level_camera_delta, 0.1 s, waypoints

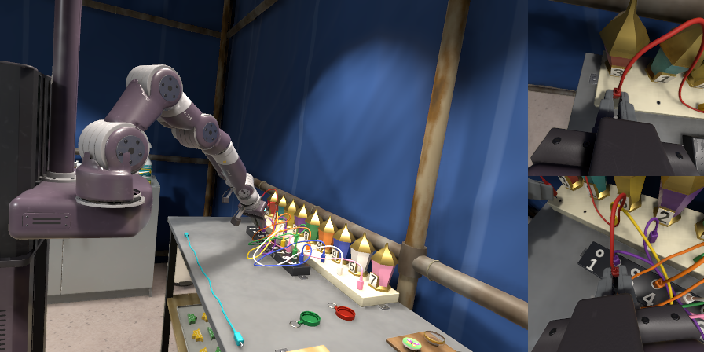R 23 325 1160, 31 72 62, 89 1 -46, 11. L 5 326 1420, 65 70 28, 37 3 -93, 11. Base. Camera 1223, 1 12 99, 99 -12 0

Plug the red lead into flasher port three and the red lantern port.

R507503497500500500489 L499502501500500500489 B501500500
